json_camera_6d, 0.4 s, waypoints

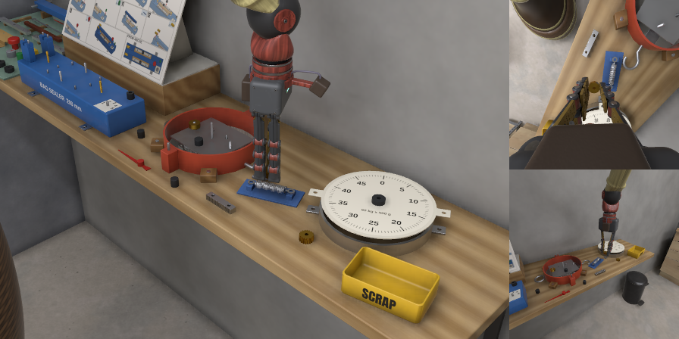R 26 -7 1152, -1 83 55, 26 -53 81, 23. Camera 723, 0 -84 -55
{"arm": {"position": [0.026, -0.007, 1.152], "rotation": [-0.966, -0.148, 0.210, 0.257, -0.532, 0.807], "gripper": 0.023}}

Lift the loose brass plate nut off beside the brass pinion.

{"arm": {"position": [0.041, 0.061, 1.156], "rotation": [-0.882, -0.263, 0.391, 0.471, -0.479, 0.741], "gripper": 0.018}}
